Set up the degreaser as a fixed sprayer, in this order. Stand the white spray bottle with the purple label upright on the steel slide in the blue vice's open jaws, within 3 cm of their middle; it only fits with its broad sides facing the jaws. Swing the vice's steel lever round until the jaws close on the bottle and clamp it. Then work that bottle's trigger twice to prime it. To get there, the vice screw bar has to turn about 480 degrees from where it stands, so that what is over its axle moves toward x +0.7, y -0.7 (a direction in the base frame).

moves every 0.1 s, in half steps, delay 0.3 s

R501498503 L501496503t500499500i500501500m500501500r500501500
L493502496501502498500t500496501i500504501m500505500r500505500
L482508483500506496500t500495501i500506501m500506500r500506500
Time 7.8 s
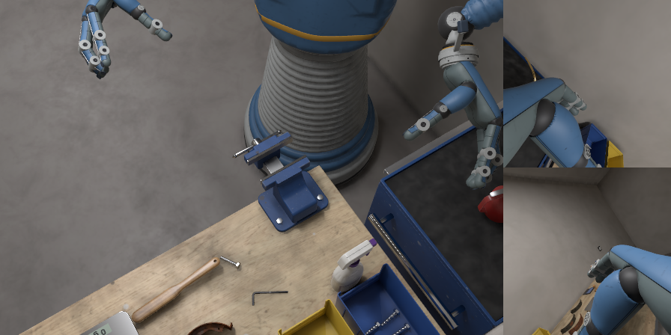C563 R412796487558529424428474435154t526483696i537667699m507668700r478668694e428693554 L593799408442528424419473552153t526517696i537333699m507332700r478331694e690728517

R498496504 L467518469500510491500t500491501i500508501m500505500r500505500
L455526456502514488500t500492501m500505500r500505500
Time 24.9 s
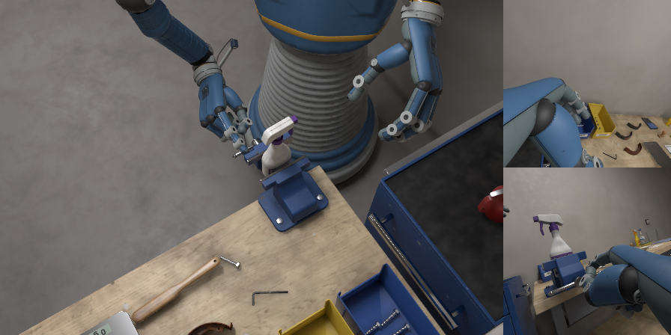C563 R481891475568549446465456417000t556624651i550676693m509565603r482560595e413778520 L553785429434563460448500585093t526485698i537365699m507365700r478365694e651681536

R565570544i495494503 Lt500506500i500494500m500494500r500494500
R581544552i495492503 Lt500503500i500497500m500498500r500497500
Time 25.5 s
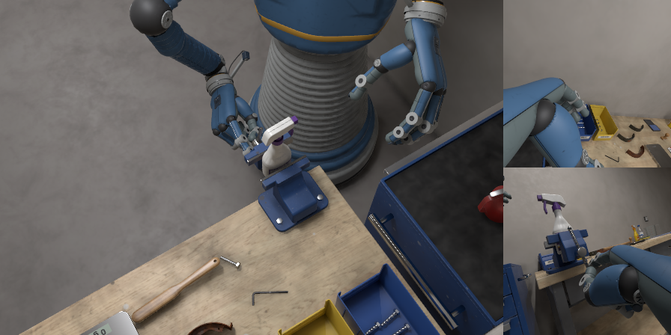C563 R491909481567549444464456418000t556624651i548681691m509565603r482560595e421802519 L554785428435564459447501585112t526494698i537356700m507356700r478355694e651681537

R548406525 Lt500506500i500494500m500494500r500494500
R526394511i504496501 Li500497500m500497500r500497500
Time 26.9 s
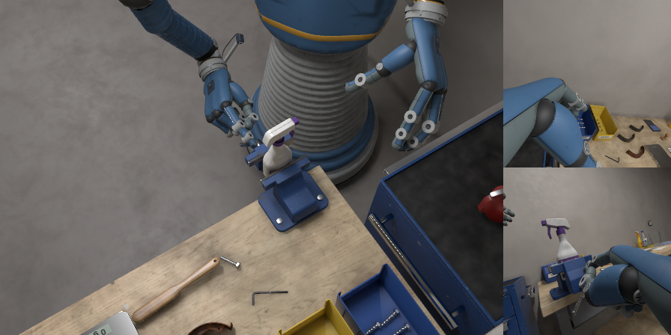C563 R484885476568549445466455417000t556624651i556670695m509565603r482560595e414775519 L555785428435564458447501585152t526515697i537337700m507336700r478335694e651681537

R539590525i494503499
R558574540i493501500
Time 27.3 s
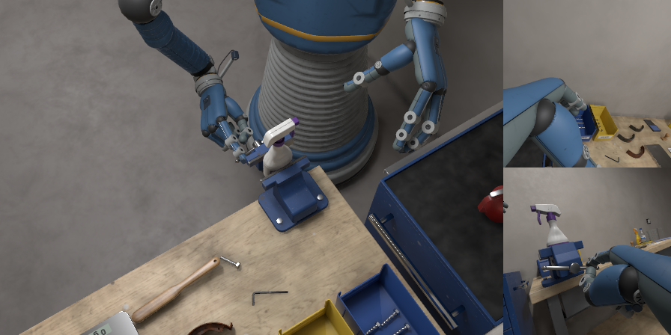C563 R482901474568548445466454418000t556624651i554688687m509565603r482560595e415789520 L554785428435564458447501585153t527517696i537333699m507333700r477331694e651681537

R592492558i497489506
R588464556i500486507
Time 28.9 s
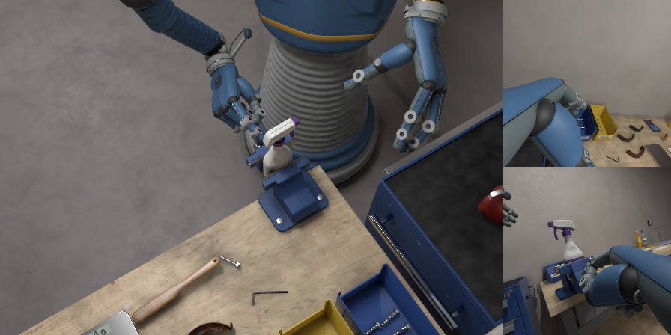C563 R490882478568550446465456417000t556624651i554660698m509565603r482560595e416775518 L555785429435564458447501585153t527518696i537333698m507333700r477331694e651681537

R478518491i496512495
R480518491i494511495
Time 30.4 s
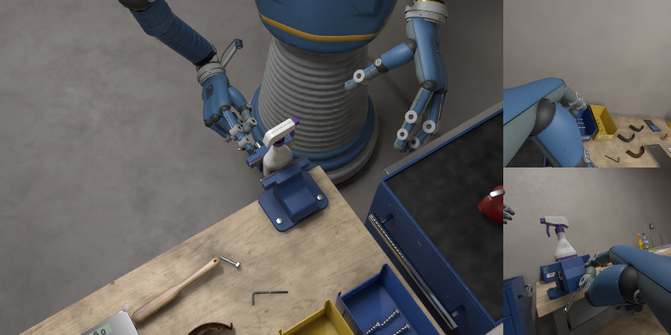C563 R484886474567550445468453418000t556624651i555679691m509565603r482560595e414776519 L555785429435564458447501585153t527518696i537333698m507333700r477331694e651680537

Ri486495502
Ri486495502
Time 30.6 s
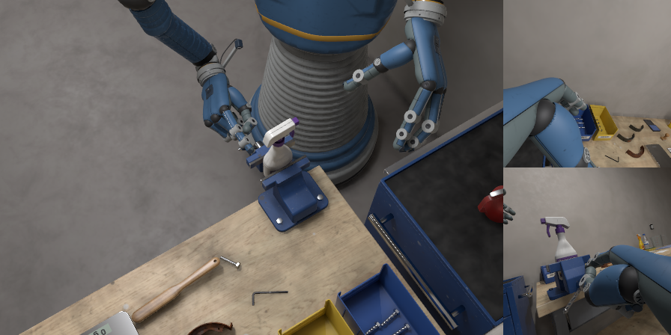C563 R484886474567550445468452418000t556624651i554679692m509565603r482560595e414776519 L554785429435564458447501585153t527518696i537333698m507333700r477331694e651680537

Ri486494502
hold
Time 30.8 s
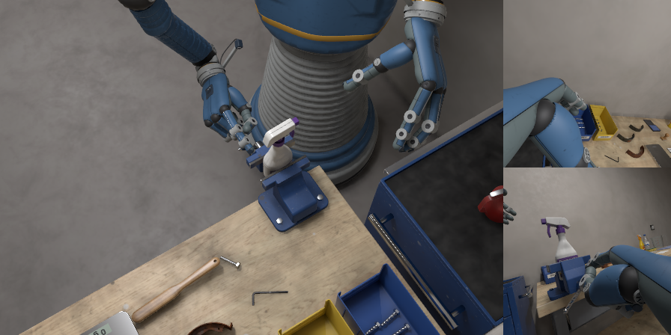C563 R484886473567549445468452418000t556624651i553678692m509565603r482560595e414776519 L554785429435564458447501585153t527518696i537333698m507333700r477331694e650680537

Ri486493502
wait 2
Ri487493503
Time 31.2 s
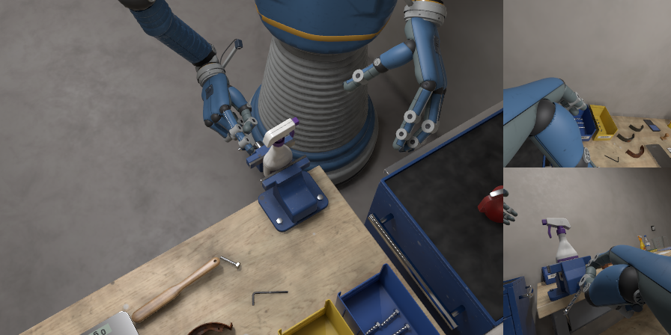C563 R484885473567549444469451419000t556624651i550677692m509565603r482560595e414776519 L554785429435564458447501585153t527518696i537333698m507333700r477331694e650680537

hold
R490508506
R497496514i487492502
R508478523
R521456534508506493500
R534432543500506496500i492492503
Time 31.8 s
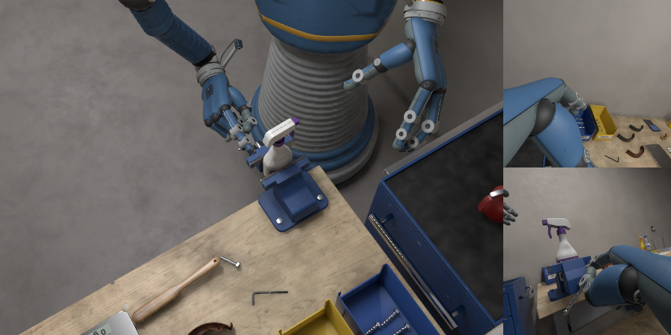C563 R484885473567549444469451419000t556624651i550677693m509565603r482560595e415776519 L554785429435564458447501585153t527518696i537333698m507333700r477331694e650680537

R548406546489502499500i494495502
R563386540480500503500i505503500
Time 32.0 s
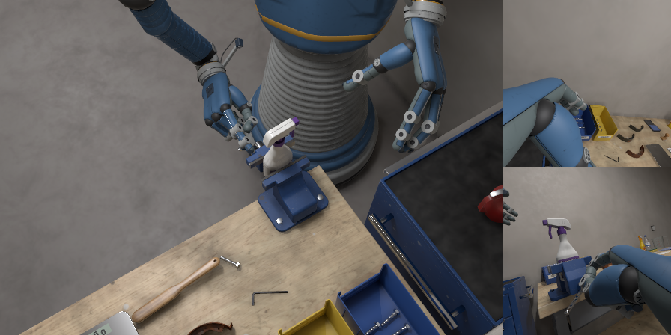C563 R485884474567550445468453418000t556624651i544675693m509565603r482560595e414773519 L554785428435564458447501585153t527518696i537333698m507333700r477331694e650680537

R573376534474496507500i509506498e498466504
R582380521473494508500i511505498e472480519 L502498501
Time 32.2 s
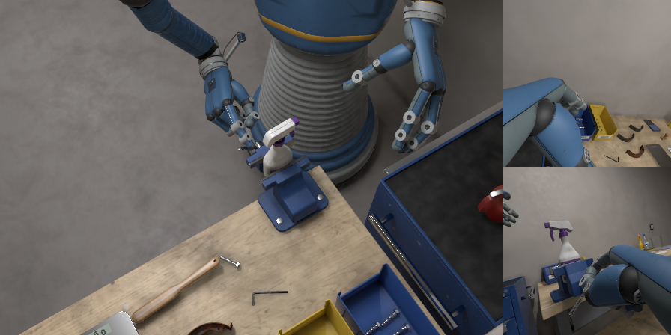C563 R487879478566550444466453418000t556624651i538669695m509565603r482560595e414771519 L554785428435564459447501585153t527518696i537333698m507333700r477331694e651680537

R587396499475494505500i507503498e474490515 L499498502
R588420474480494503500e499494502
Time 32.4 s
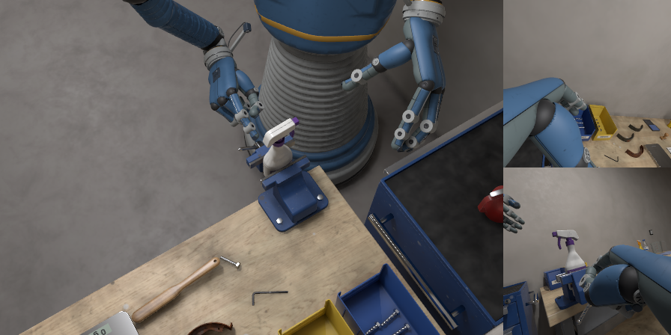C563 R492870481565548441467448421000t556624651i541671695m509565603r482560595e416767519 L554785429435564458447501585153t527518696i537333698m507333700r477331694e651680537

R588452449487496500500i501501500e533498481
R584476431
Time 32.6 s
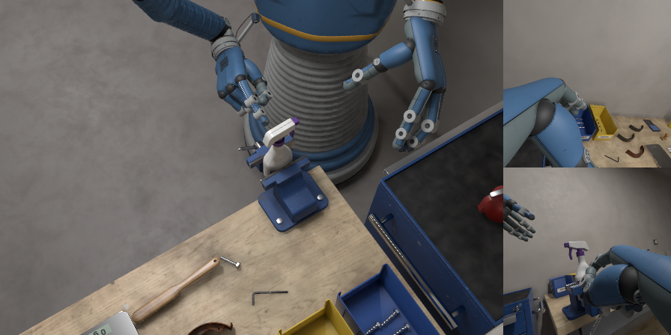C563 R499860482564546439470442425000t556624651i548675694m509565603r482560595e413766521 L554785429435564458447501585153t527518696i537333698m507333700r477331694e651680537

R570490428 L501496503
R548496435
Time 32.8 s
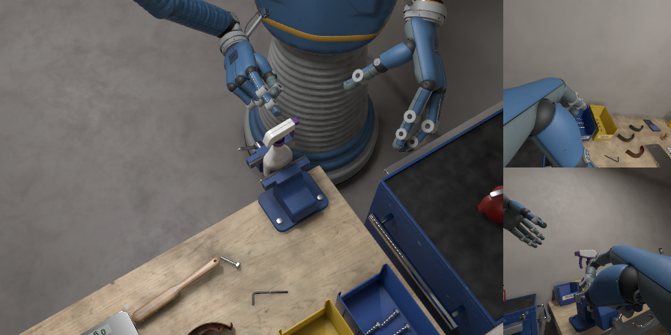C563 R506854480564544437471438427000t556624651i550675693m509565603r482560595e415765520 L554785429435564458447501585153t527518696i537333698m507333700r477331694e651680537

R525496448 L500496504
R504496459
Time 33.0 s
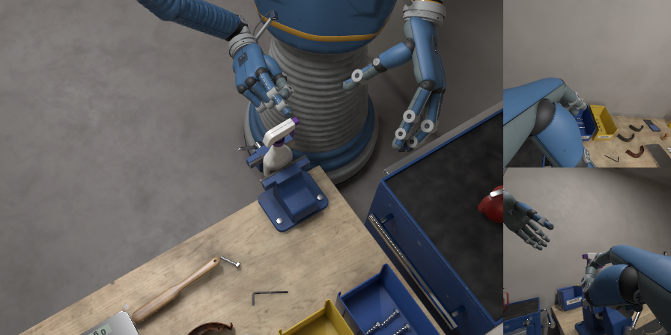C563 R513853474564543437472436428000t556624651i550676693m509565603r482560595e419766517 L554785429435564458447501585153t527518696i537333698m507333700r477331694e650680537

R487496468
R475496475
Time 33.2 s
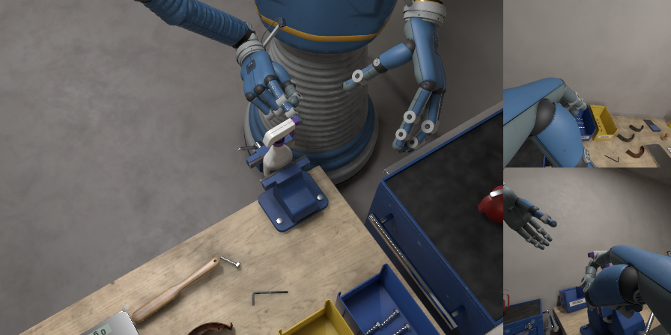C563 R517853468564543437472436428000t556624651i550676693m509565603r482560595e421765516 L554785428435564458447501585153t527518696i537333698m507333700r477331694e651680537

R469496481
R468496483
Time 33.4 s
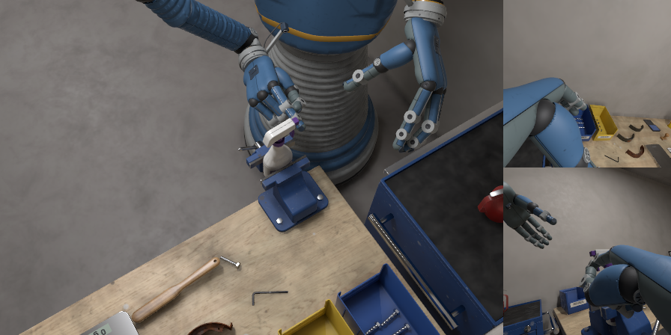C563 R517853466565542437472436428000t556624651i550676693m509565603r482560595e421765516 L554785429435564458447501585153t527518696i537333698m507333700r477331694e651680537

R466496482
R466496482i498505498
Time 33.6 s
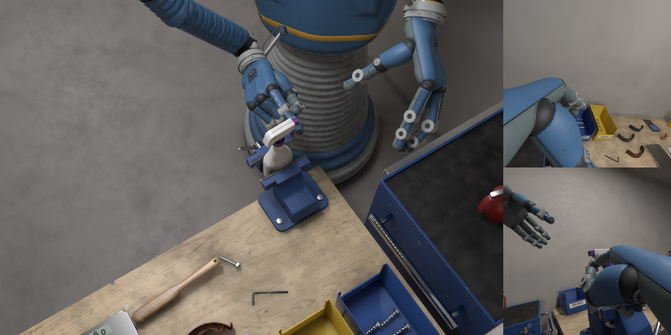C563 R516853463565542437472436428000t556624651i550676693m509565603r482560595e420764517 L554785429435564458447501585153t527518696i537333698m507333700r477331694e651680537

R474496486501502498500
Ri497508497
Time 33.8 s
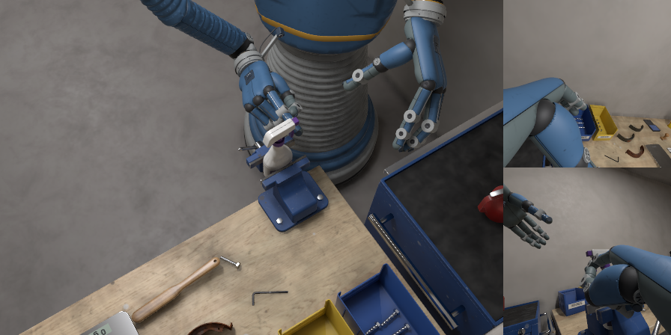C563 R514853462565542437473435429000t556624651i552671695m509565603r482560595e419763518 L554785429435564458447501585153t527518696i537333698m507333700r477331694e651680537

Ri496510496
Ri495511496
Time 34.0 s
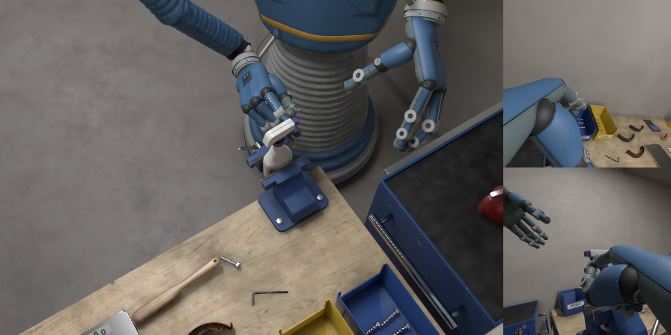C563 R512853461565542437474435429000t556624651i552669696m509565603r482560595e418762518 L554785429435564458447501585153t527518696i537333698m507333700r477331694e651680537

Ri495513495
Ri494515495
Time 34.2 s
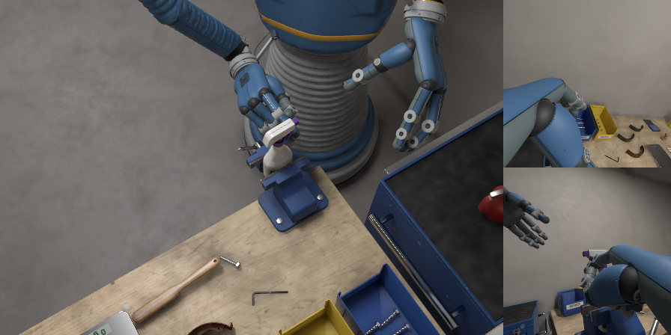C563 R511853460565542437474434429000t556624651i553668696m509565603r482560595e418762518 L554785429435564458447501585153t527518696i537333698m507333700r477331694e650680537

Ri494516494
R497494501i494517493
R510494507i494516493
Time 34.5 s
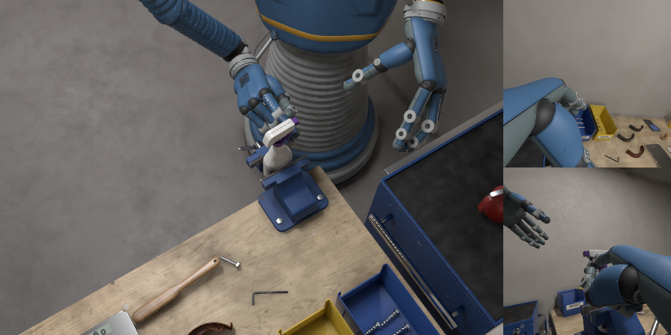C563 R511853460565543437475434429000t556624651i552669696m509565603r482560595e418762518 L554785429435564458447501585153t527518696i537333698m507333700r477331694e650680537

R525494518i494517493
R537492524i496516493
R541492526
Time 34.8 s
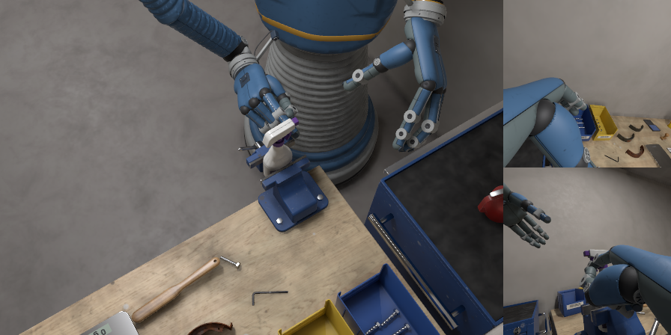C563 R512853461565543437475434429000t556624651i550672695m509565603r482560595e419762518 L554785429435564458447501585153t527518696i537333698m507333700r477331694e650680537

R537492524i499511495
R524494519i500507497
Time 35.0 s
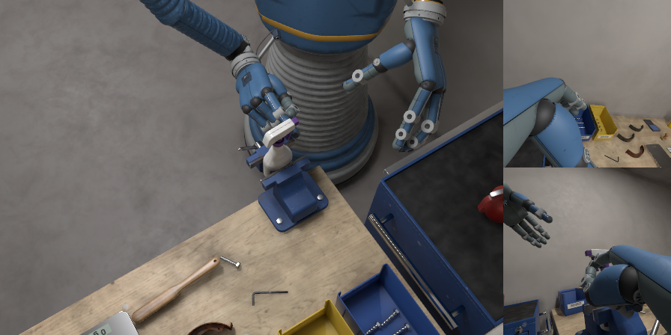C563 R514853462565543437475434429000t556624651i547676693m509565603r482560595e420763517 L554785428435564458447501585153t527518696i537333698m507333700r477331694e650680537

R512496511i503493503 L498496504
R495498502i504488505
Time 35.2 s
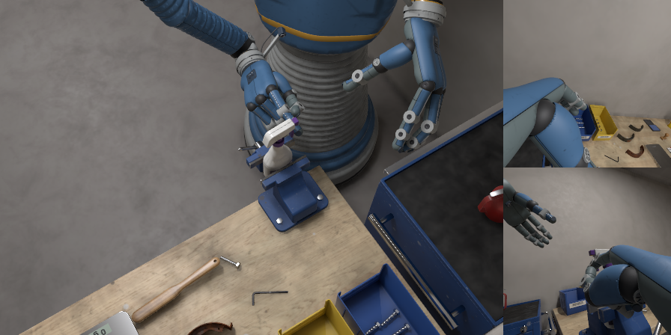C563 R517853464564543436473435429000t556624651i546686689m509565603r482560595e422765516 L554785428435564458447501585153t527518696i537333698m507333700r477331694e650680537

R481498492i503489505
R469498486
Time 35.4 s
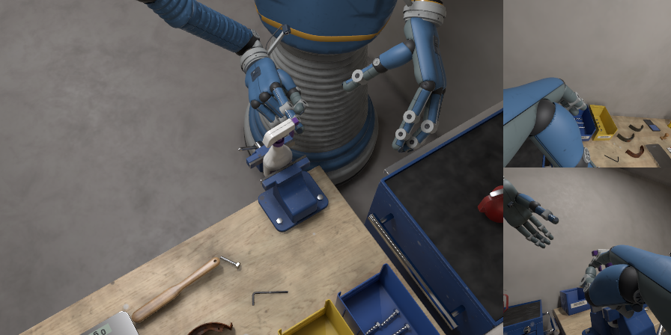C563 R519853465564543436472435429000t556624651i546689687m509565603r482560595e423765515 L554785429435564458447501585153t527518696i537333698m507333700r477331694e650680537

R463496480
R463496480
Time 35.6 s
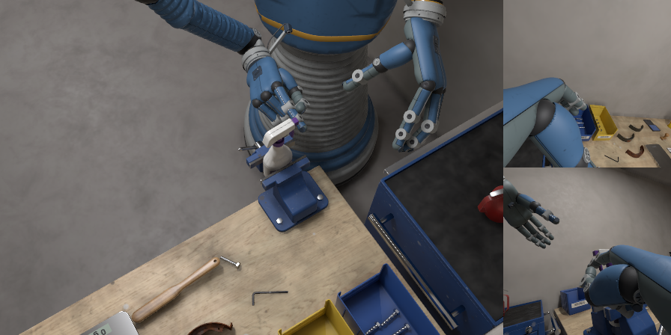C563 R519853465565542436472436429000t556624651i549679692m509565603r482560595e422765515 L554785429435564458447501585153t527518696i537333698m507333700r477331694e651680537

R465496481
R466498484
